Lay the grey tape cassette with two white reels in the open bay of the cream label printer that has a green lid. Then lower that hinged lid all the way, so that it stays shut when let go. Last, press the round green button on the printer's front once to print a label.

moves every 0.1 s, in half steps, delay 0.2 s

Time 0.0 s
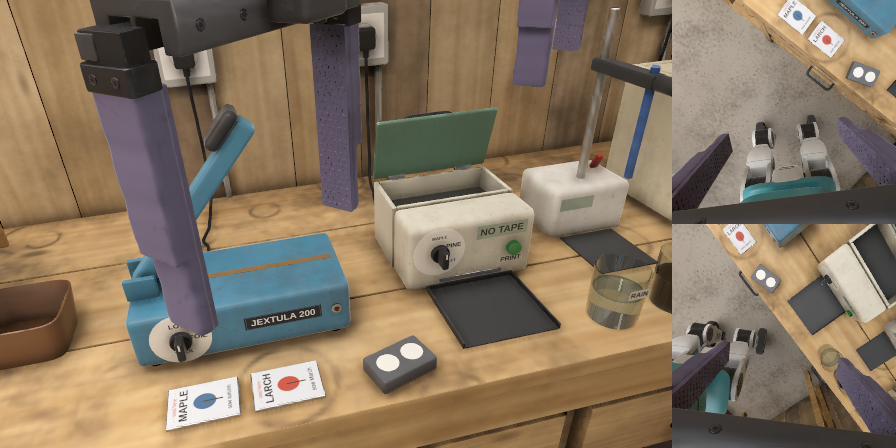C530 R546529365500600500554500584128e618482362 L489542313500600500554500584128e466485243

hold
R492512500501504502500
R478532499505510505494
R461554499508516508500
R449574498509522513490
R445586497511524515500
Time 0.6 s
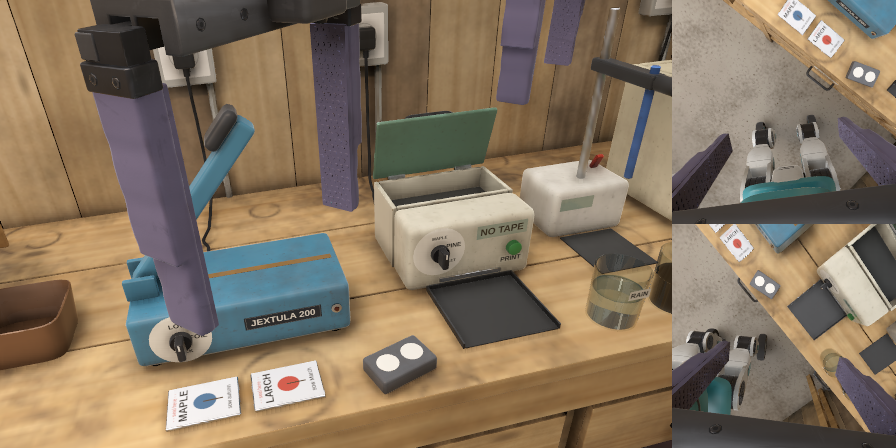C530 R542534365497600503559500581128e618482362 L489542313500600500554500584128e466485243

R447590498511522513495
R451590498511520513500
R455592499510520511500e456488512
R457594500510520511500e443496523
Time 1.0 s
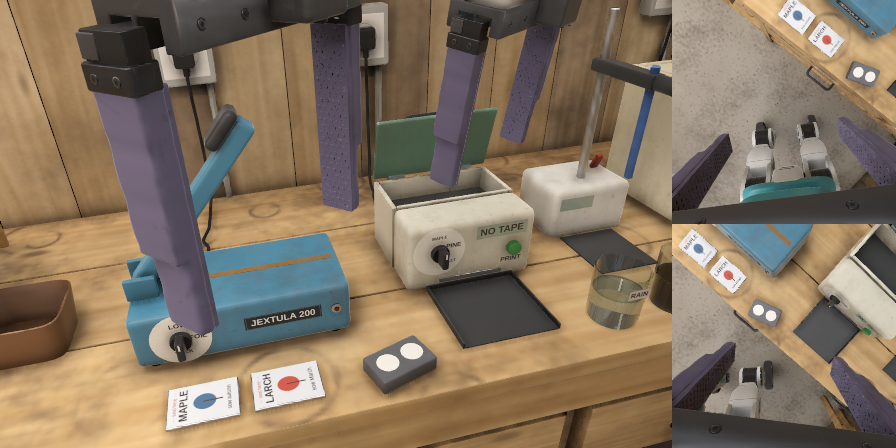C530 R531553364490599512572499570115e614480363 L489542313500600500554500584128e466485243

R459596500510518511495e434510536
R463598499508516508500e427526546
R467598498508514508500e422540551
R471596499508512508500e422552551
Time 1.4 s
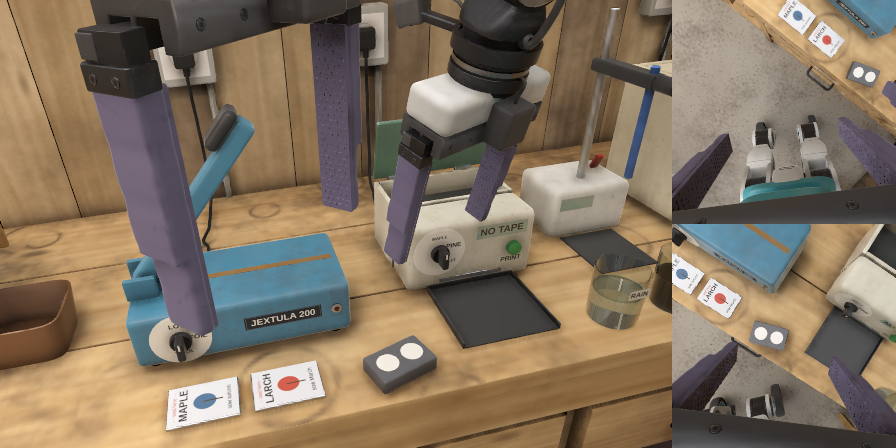C530 R522574364486597521581499559110e601479368 L489542313500600500554500584128e466485243

R473596500507510506500e424566552
R478584499505508505500e433560537
R484564500505506505497e448538518
R492538500503504505497
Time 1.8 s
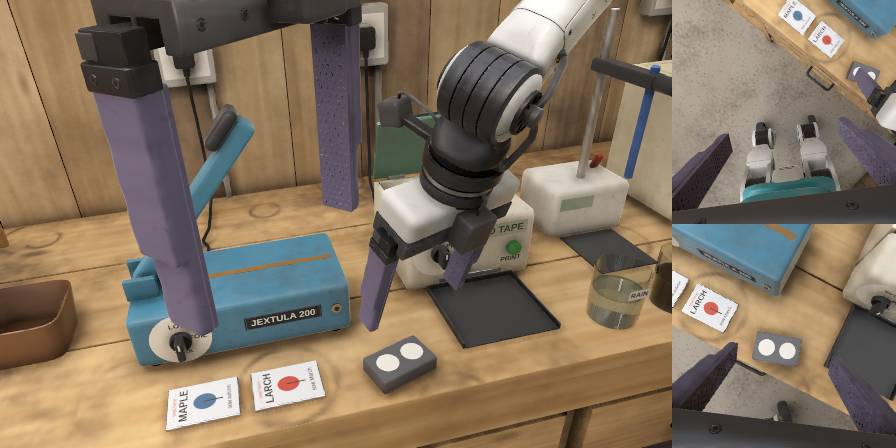C530 R516595364485595528586499551110e582490378 L489542313500600500554500584128e466485243

R498514501501502502497
R500502502500500500497
hold
hold
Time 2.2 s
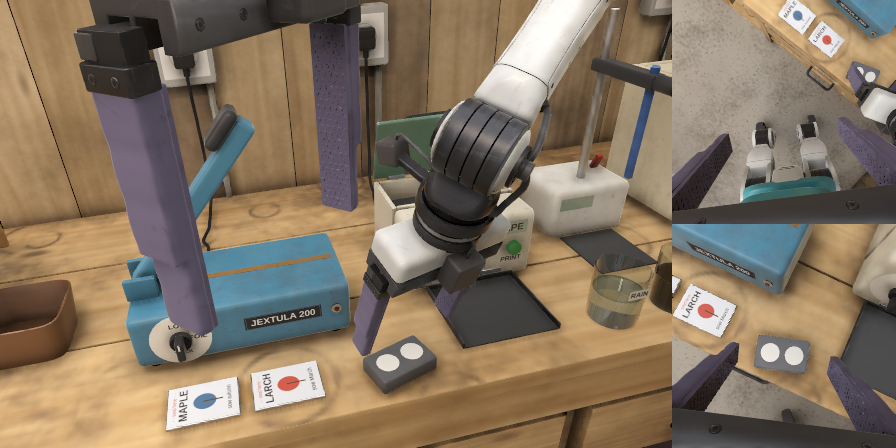C530 R514602364483594530587500549107e574495381 L489542313500600500554500584128e466485243

hold
R498520501
R497542503
R497556505
R496560507
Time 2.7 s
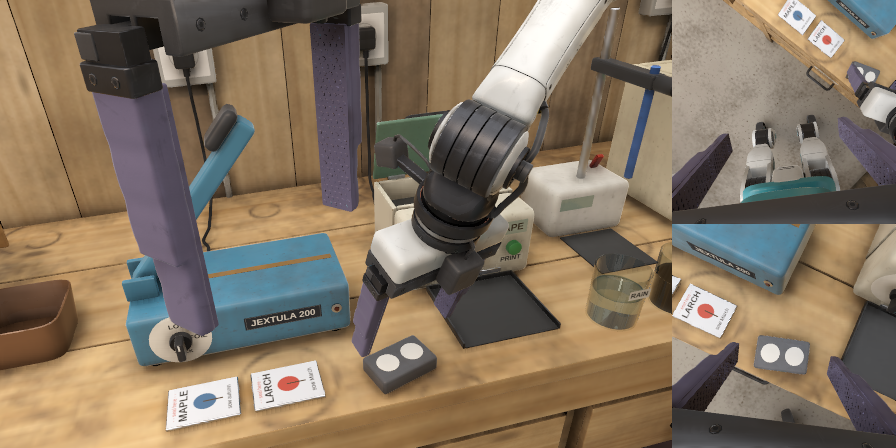C530 R514604364483594530587500549107e573496381 L489542313500600500554500584128e466485243

R497550505
R497534503
R498518501
hold
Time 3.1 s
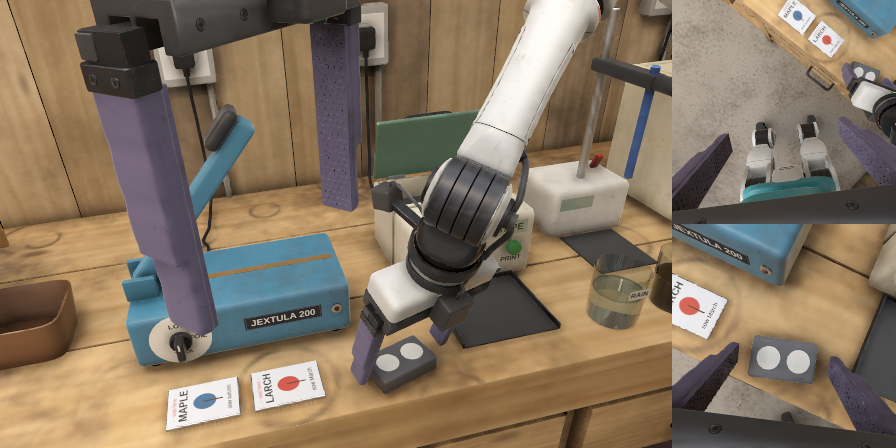C530 R513616365484594530587500549107e566502383 L489542313500600500554500584128e466485243

hold
R500498500500500500468
hold
R500500500
hold
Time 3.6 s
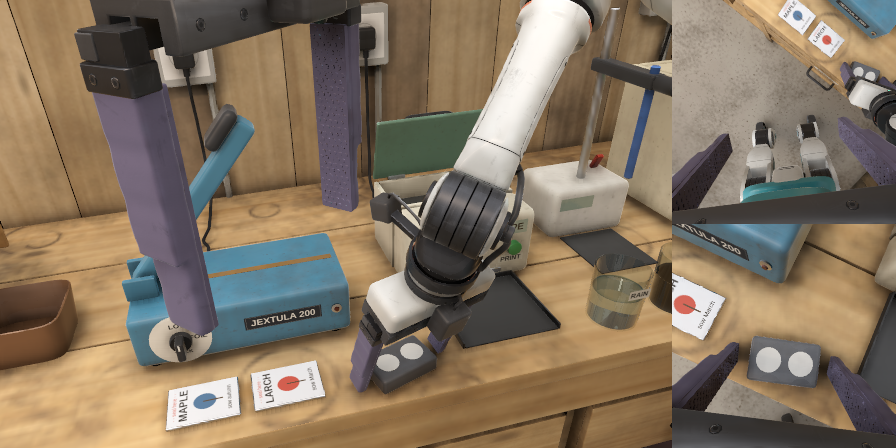C530 R513618366484594530587500549107e565504383 L489542313500600500554500584128e466485243

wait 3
R500500500500500500494
hold
hold
R501484502
R503462505
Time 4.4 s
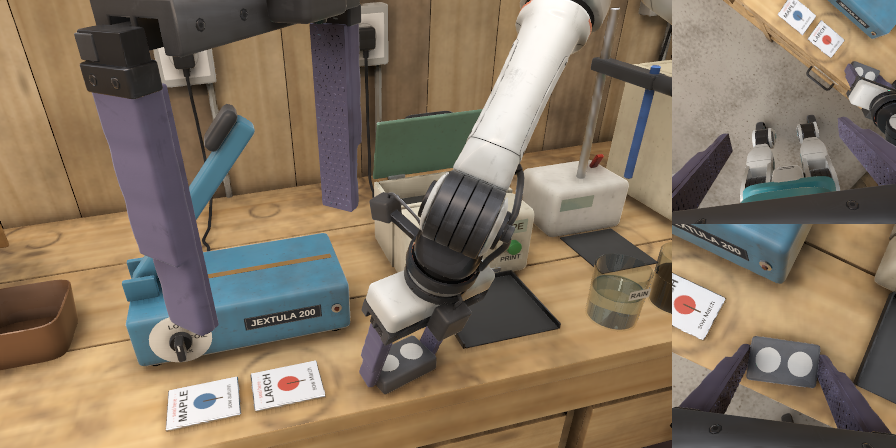C530 R513618366484594530587500549079e565504383 L489542313500600500554500584128e466485243

R504438509500502500500
R505420515500504500500e559462494
R510412525500506500500e574468493
R516414537500506500500e580476492
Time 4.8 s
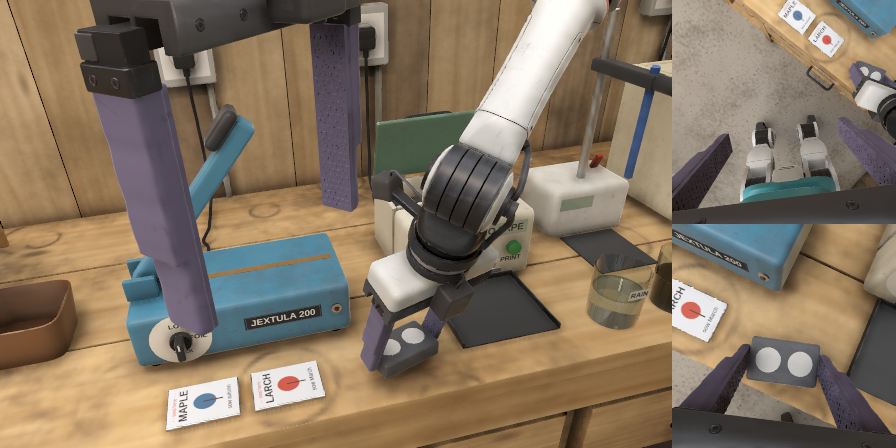C530 R514610367483594530587500549079e571499382 L489542313500600500554500584128e466485243

R520424552500508500500e582490493
R523436565500510498500e579506498
R528454579502510499500
R532470588502510499500
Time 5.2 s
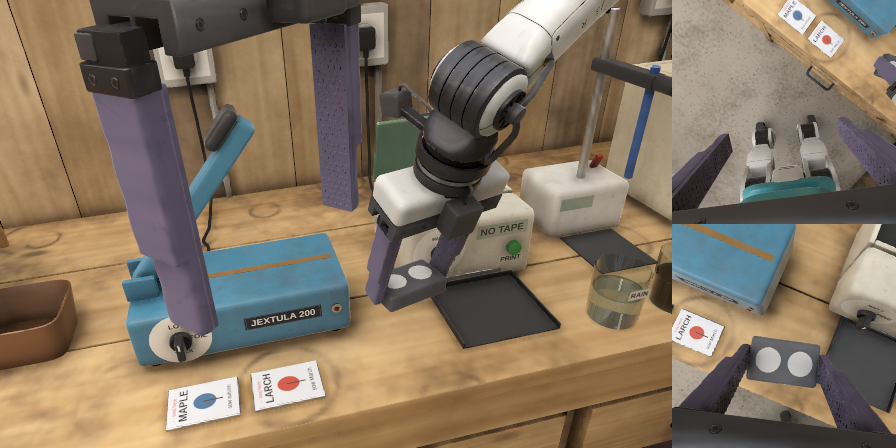C530 R517592375484594530590501544079e589494381 L489542313500600500554500584128e466485243

R534482590502510500500
R535490593502512500500
R535494595502512499500
R535496595502512499500
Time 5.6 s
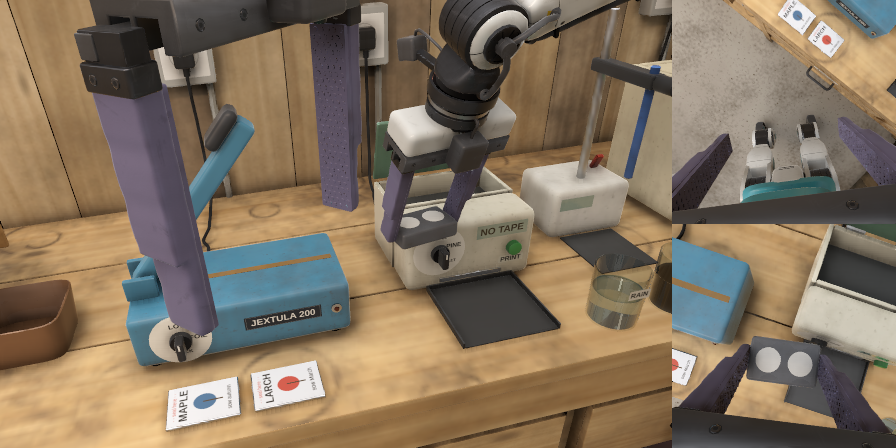C530 R523584393487594531593501538079e605501381 L489542313500600500554500584128e466485243

R535498595502512499500
R535498593502510500500e518528502
R534500590502510500500e512524503
R533504584502512499500e501514504
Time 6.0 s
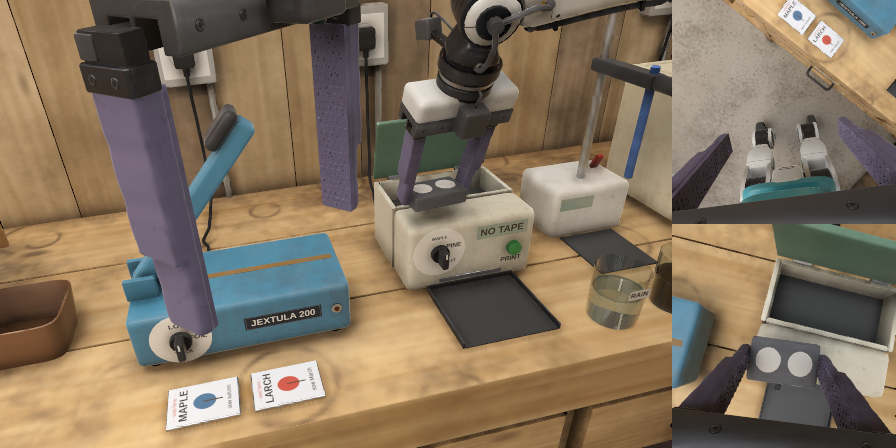C530 R531583414490594532596500529079e612508382 L489542313500600500554500584128e466485243

R525504568502510499500
R515502547502506500500
R509502523
R502500507
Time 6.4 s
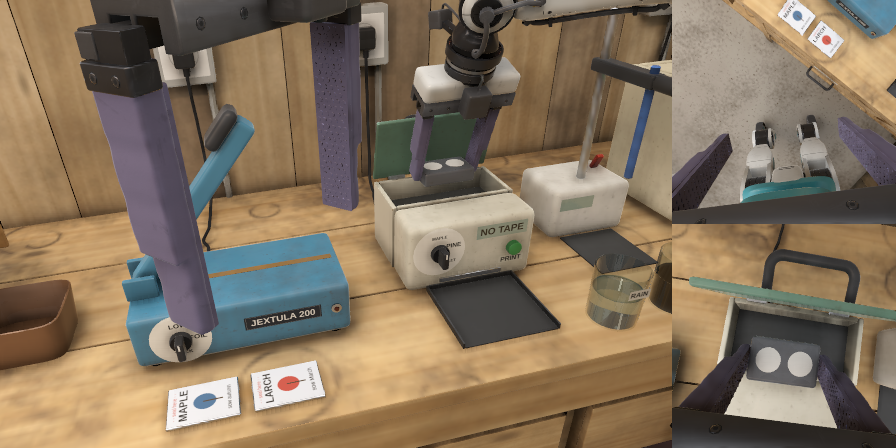C530 R538584432492594533598500522079e613511383 L489542313500600500554500584128e466485243

hold
hold
hold
hold
R499514506500500500490
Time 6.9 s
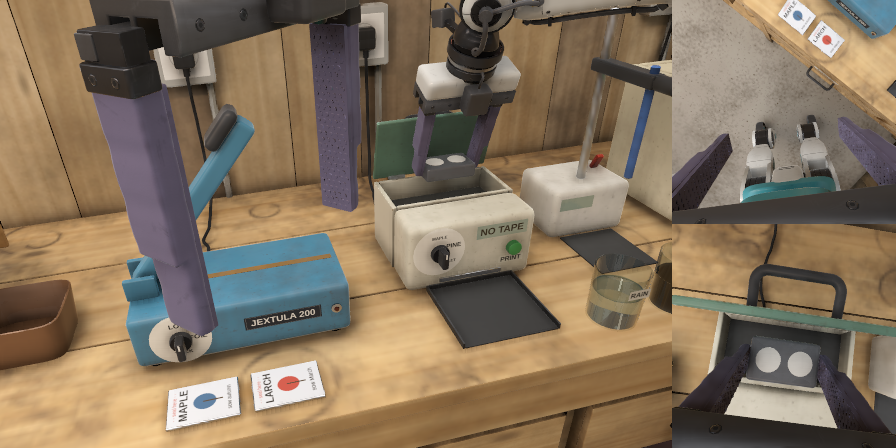C530 R539584435493594534598500521079e613512383 L489542313500600500554500584128e466485243

R499530512
R499542514
R498546510
R499542506
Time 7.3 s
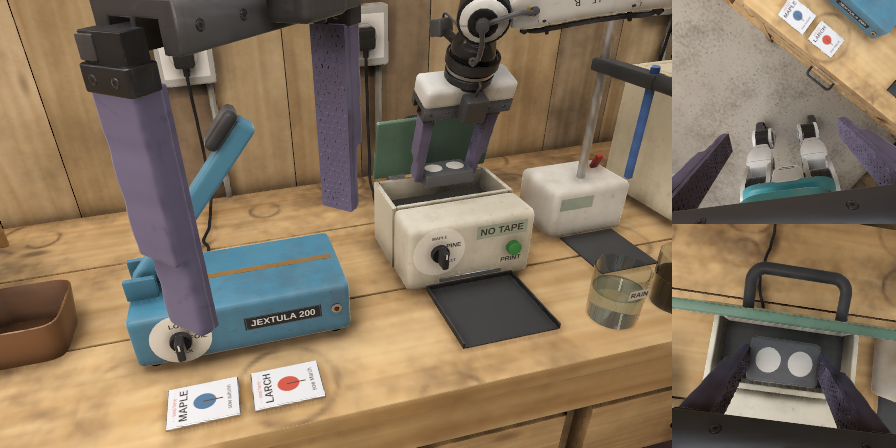C530 R539588437493594534598500521079e612512383 L489542313500600500554500584128e466485243

R500536502
R500530500
R500524500500500500525
R500514500
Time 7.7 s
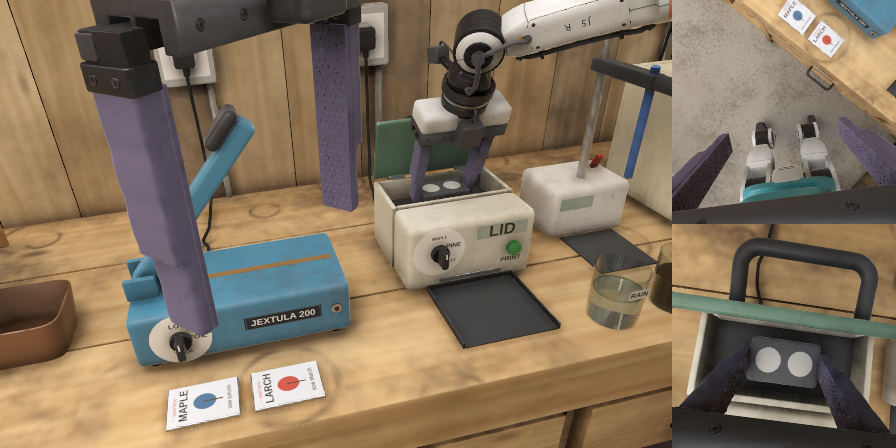C530 R539597438493594534598500521079e609513384 L489542313500600500554500584128e466485243

hold
hold
hold
hold
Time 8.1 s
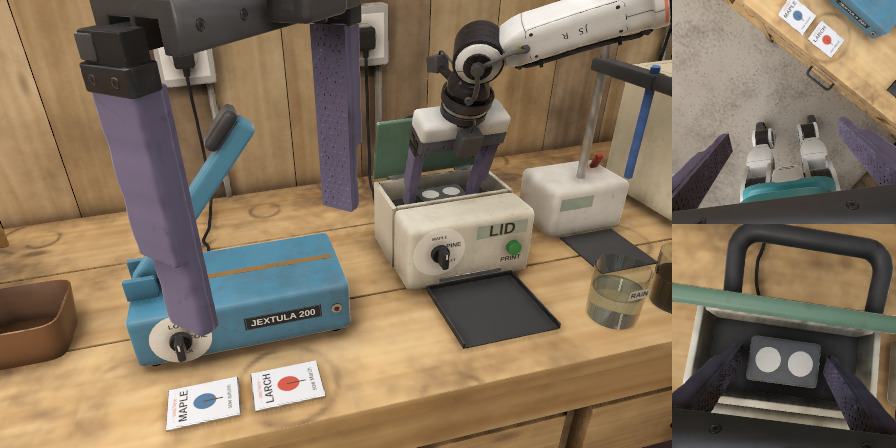C530 R539600438493594534598500521104e608513385 L489542313500600500554500584128e466485243

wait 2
R501482496
R502458492
R502432490
R503414488500502500504e519492490
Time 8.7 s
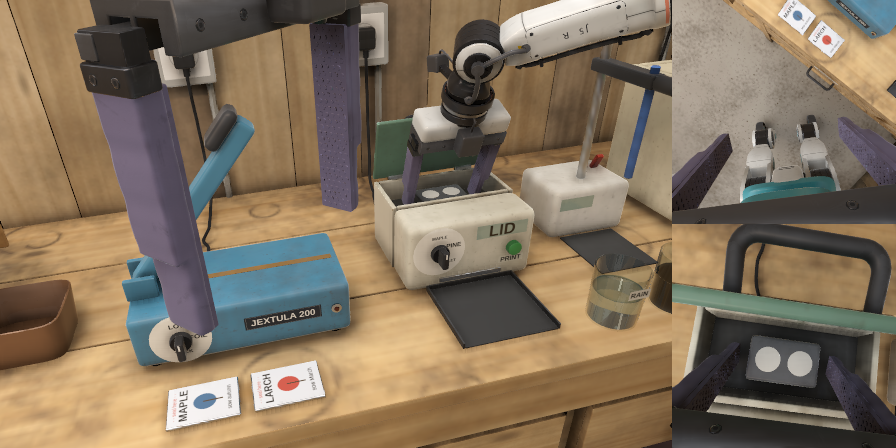C530 R539598438493594534598500521104e609513385 L489542314500600500554500584128e466485243

R502402490e511484490
R501398496498500500507e502472490
R499396504e492460490
R496404516500500498508e480456491
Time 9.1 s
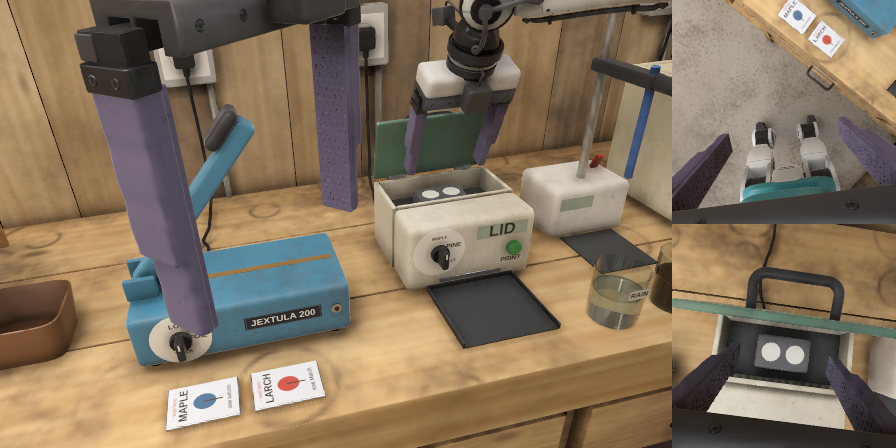C530 R539580435493594534598500520104e613511382 L489542313500600500554500584128e466485243

R490432541
R487466563
R488490559
R493502539
